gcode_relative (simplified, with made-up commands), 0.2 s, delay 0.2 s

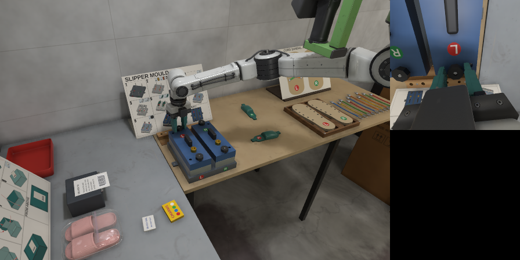R 801 472 84, 0 0 -100, -17 99 0, 38. Base. Camera -56 762 717, 75 -32 -58, -39 -92 1

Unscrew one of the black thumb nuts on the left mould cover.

G91 G1 X0.1 Y0.3 Z0.7 A0.0 B0.0 C-25.6 S37.7
